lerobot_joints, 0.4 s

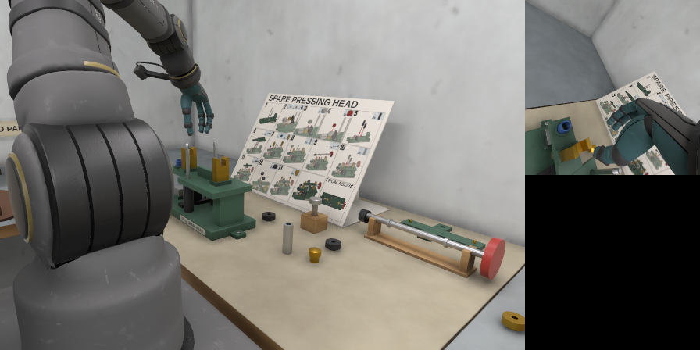R joints -93 29 -49 86 7 40 22, 392 417 1009, 2 -3 -100, 89 46 0, 39, tips 13 13 104, 18 65 105, 3 65 106. Torso joints 511. Base. Camera -16 -294 1117, 63 73 -25, 76 -64 3
{"j1.pos": -93.0, "j2.pos": 29.3, "j3.pos": -49.2, "j4.pos": 86.3, "j5.pos": 6.7, "j6.pos": 39.9, "j7.pos": 22.4, "grip.pos": 48, "thumb_x.pos": 13.2, "thumb_y.pos": 13.4, "thumb_z.pos": 104.2, "index_x.pos": 17.9, "index_y.pos": 64.9, "index_z.pos": 105.5, "middle_x.pos": 3.0, "middle_y.pos": 65.2, "middle_z.pos": 105.6, "t1.pos": 510.9, "forward.pos": 0.0, "left.pos": 0.0, "turn_left.pos": 0.0}

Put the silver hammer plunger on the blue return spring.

{"j1.pos": -85.6, "j2.pos": 18.5, "j3.pos": -51.9, "j4.pos": 99.3, "j5.pos": 5.4, "j6.pos": 33.6, "j7.pos": 13.7, "grip.pos": 49, "thumb_x.pos": 12.4, "thumb_y.pos": 13.4, "thumb_z.pos": 105.0, "index_x.pos": 17.9, "index_y.pos": 65.9, "index_z.pos": 105.4, "middle_x.pos": 3.0, "middle_y.pos": 66.1, "middle_z.pos": 105.6, "t1.pos": 510.8, "forward.pos": -0.1, "left.pos": 0.1, "turn_left.pos": 0.0}
